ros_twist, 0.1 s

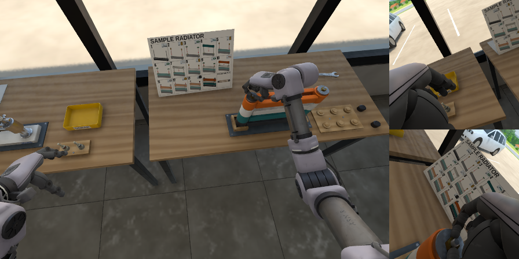R 586 -380 239, 0 0 -100, 90 43 0, 5, tips 16 32 108, 22 59 108, 5 44 65, -11 40 59, -27 38 54. L 450 311 336, 0 -20 -98, -100 0 0, 96, tips 15 12 123, 26 -105 124, 5 -106 125, -16 -106 122, -40 -102 103. Base. Head -17 64. Camera 219 -18 874, 42 -13 -90, -30 -96 0

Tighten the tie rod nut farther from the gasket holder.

right_twist: {linear: {x: 0.000, y: 0.000, z: 0.000}, angular: {x: 0.00, y: 0.00, z: 0.00}}
right_gripper: {position: 0.000}
right_thumb: {thumb_x: 0.000, thumb_y: 0.000, thumb_z: 0.000}
right_index: {index_x: 0.000, index_y: 0.009, index_z: 0.000}
right_middle: {middle_x: 0.000, middle_y: 0.010, middle_z: 0.000}
right_ring: {ring_x: 0.000, ring_y: 0.000, ring_z: 0.000}
right_little: {little_x: -0.001, little_y: 0.003, little_z: -0.013}
left_twist: {linear: {x: 0.000, y: 0.000, z: 0.000}, angular: {x: 0.00, y: 0.00, z: 0.00}}
left_gripper: {position: 0.096}
left_thumb: {thumb_x: 0.000, thumb_y: 0.000, thumb_z: 0.000}
left_index: {index_x: 0.000, index_y: 0.000, index_z: 0.000}
left_middle: {middle_x: 0.000, middle_y: 0.000, middle_z: 0.000}
left_ring: {ring_x: 0.000, ring_y: 0.000, ring_z: 0.000}
left_little: {little_x: 0.000, little_y: 0.000, little_z: 0.000}
cmd_vel: {linear: {x: 0.000, y: 0.000}, angular: {z: 0.00}}
head: {pan: 0.00, tilt: 0.00}
